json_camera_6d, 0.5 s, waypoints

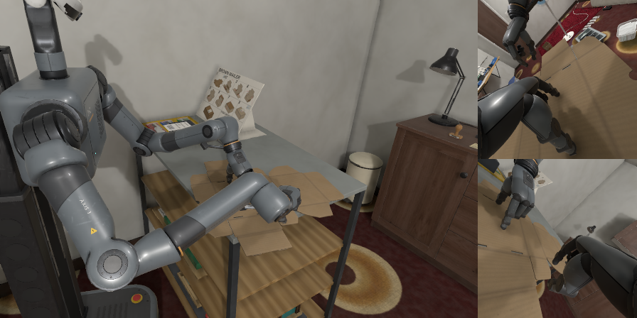R 139 158 936, 22 68 70, 35 -73 59, 17, tips 17 23 123, 26 69 125, 6 44 75, -13 40 67. L -2 105 1113, 0 83 56, -56 -46 69, 66, tips 17 13 122, 28 -97 126, 6 -44 75, -13 -40 67. Base. Camera 1447, 5 -89 -46
{"right": {"position": [0.139, 0.158, 0.936], "rotation": [-0.913, -0.115, 0.392, 0.347, -0.726, 0.594], "gripper": 0.017, "thumb": [0.017, 0.023, 0.123], "index": [0.026, 0.069, 0.125], "middle": [0.006, 0.044, 0.075], "ring": [-0.013, 0.040, 0.067]}, "left": {"position": [-0.002, 0.105, 1.113], "rotation": [-0.832, 0.307, -0.462, -0.555, -0.463, 0.691], "gripper": 0.066, "thumb": [0.017, 0.013, 0.122], "index": [0.028, -0.097, 0.126], "middle": [0.006, -0.044, 0.075], "ring": [-0.013, -0.040, 0.067]}, "base": [0.000, 0.000, 0.000]}

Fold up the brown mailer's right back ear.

{"right": {"position": [0.170, 0.170, 0.942], "rotation": [-0.970, 0.070, 0.231, 0.048, -0.882, 0.469], "gripper": 0.016, "thumb": [0.017, 0.023, 0.123], "index": [0.026, 0.068, 0.125], "middle": [0.006, 0.044, 0.075], "ring": [-0.013, 0.040, 0.067]}, "left": {"position": [-0.003, 0.114, 1.121], "rotation": [-0.832, 0.307, -0.462, -0.554, -0.500, 0.666], "gripper": 0.063, "thumb": [0.017, 0.013, 0.122], "index": [0.027, -0.091, 0.127], "middle": [0.006, -0.044, 0.075], "ring": [-0.013, -0.040, 0.067]}, "base": [0.000, 0.000, -0.001]}
